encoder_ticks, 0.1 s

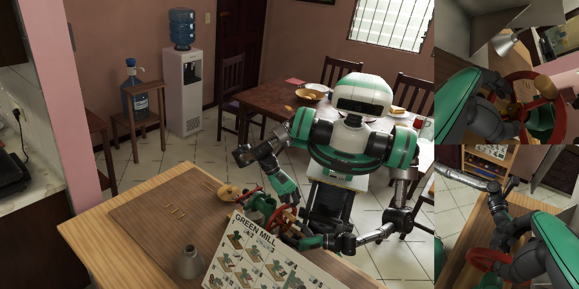R joints 58 45 -24 105 95 -98 -8, 444 -161 251, -25 12 -96, 48 88 -1, 34, tips 15 22 125, 23 72 126, 6 71 126, -10 40 66, -22 39 59. L joints 37 12 -38 85 93 -51 40, 477 -139 141, -47 -88 1, -83 45 32, 46, tips 15 -16 124, 23 -77 125, 7 -77 126, -10 -40 66, -21 -39 60. Torso joints 255. Base. Camera 1381 -63 1026, -78 -34 -52, -41 91 4
2703,2555,1773,3242,3128,932,1957,34,15,22,125,23,72,126,6,71,126,-10,40,66,-22,39,59,2464,2188,1614,3018,3112,1467,2508,46,15,-16,124,23,-77,125,7,-77,126,-10,-40,66,-21,-39,60,255,0,0,2048

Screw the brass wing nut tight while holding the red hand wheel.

2695,2557,1775,3249,3125,939,1959,34,15,23,124,23,72,125,6,71,125,-10,40,66,-21,39,59,2464,2188,1614,3018,3112,1467,2507,46,15,-16,124,23,-77,125,7,-77,126,-10,-40,66,-21,-39,59,255,0,0,2048
